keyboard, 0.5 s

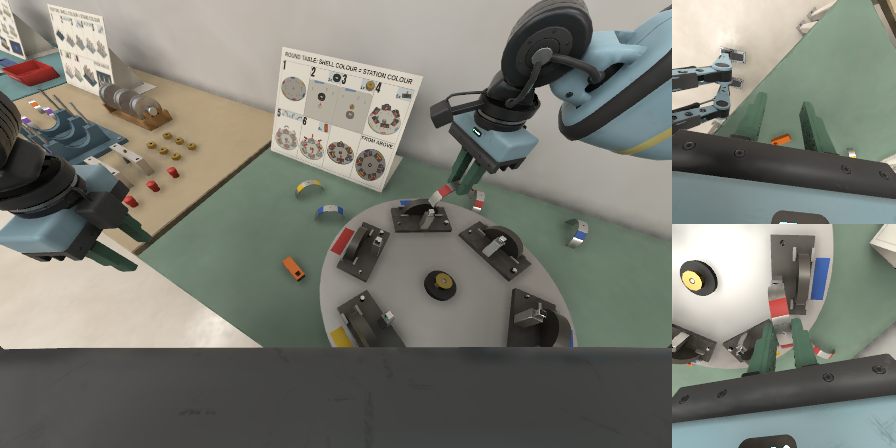R 228 290 304, 1 100 0, -26 0 97, 19. L -314 303 170, -1 100 1, -4 -1 100, 40. Base. Head 0 54. Camera 1312, 0 81 59, 100 0 0

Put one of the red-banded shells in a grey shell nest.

R> a113 s35 q28 x3
